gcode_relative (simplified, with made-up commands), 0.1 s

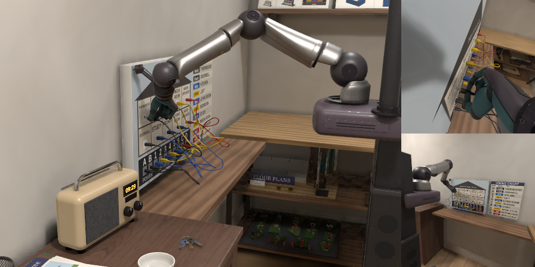R 691 141 285, 44 -3 -90, -7 -100 -1, 1, tips 17 34 106, 20 55 108, 7 45 62, -10 43 55, -22 42 50. Base. Camera 32 1565 624, 31 -92 -24, -95 -32 1

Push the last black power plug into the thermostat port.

G91 G1 X1.9 Y-0.4 Z0.8 A-0.4 B-0.2 C-0.4 S0.0
